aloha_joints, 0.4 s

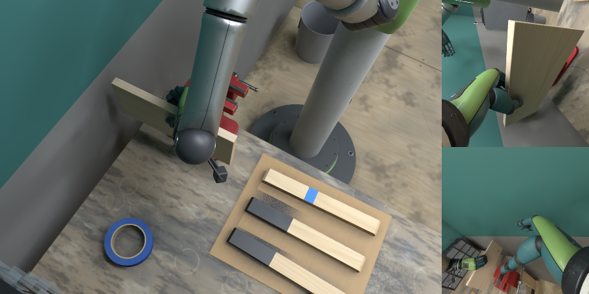R joints 140 24 -95 142 -130 59 1, 314 123 435, 12 91 -39, 99 -11 4, 96, tips 15 -12 123, 21 106 124, 4 106 125, -13 107 122, -28 104 102. L joints 136 29 117 97 61 93 -44, 363 540 191, 70 -11 -70, 25 96 10, 13, tips 17 -31 124, 22 -60 126, 3 -58 125, -12 -54 122, -27 -55 110. Camera 129 941 1012, 12 -40 -91, -93 -36 4
[2.378, 0.510, 2.048, 1.686, 1.070, 1.629, -0.764, 0.14, 0.017, -0.031, 0.124, 0.022, -0.060, 0.126, 0.003, -0.058, 0.125, -0.012, -0.054, 0.122, -0.027, -0.055, 0.110, 2.439, 0.421, -1.652, 2.480, -2.276, 1.031, 0.018, 1.00, 0.015, -0.012, 0.123, 0.021, 0.106, 0.124, 0.004, 0.106, 0.125, -0.013, 0.107, 0.122, -0.028, 0.104, 0.102]

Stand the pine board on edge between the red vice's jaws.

[2.524, 0.303, 1.936, 1.891, 1.017, 1.689, -0.758, 0.00, 0.018, -0.059, 0.113, 0.020, -0.042, 0.119, 0.004, -0.052, 0.122, -0.012, -0.050, 0.120, -0.027, -0.056, 0.110, 2.440, 0.421, -1.652, 2.480, -2.276, 1.031, 0.019, 1.00, 0.015, -0.012, 0.123, 0.021, 0.106, 0.124, 0.004, 0.106, 0.125, -0.013, 0.107, 0.122, -0.028, 0.104, 0.102]
